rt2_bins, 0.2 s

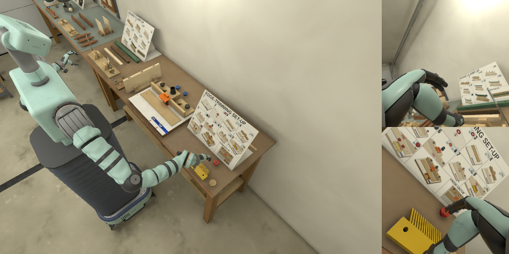R 439 -506 77, 4 -2 -100, 99 -10 4, 81, tips 13 -10 103, 18 88 105, 4 90 105. L 252 618 253, 78 14 -61, -46 -54 -71, 60, tips 12 -3 104, 18 -76 105, 4 -76 105. Base. Camera 20 -912 1182, 39 46 -80, 76 -65 0

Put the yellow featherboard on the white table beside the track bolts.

0 128 128 115 132 134 138 0 128 128 128 128 128 128 128 128 128 128 128 128 128 128 128 63 128 128 128 128 128 128 128 128 128 128 128 128
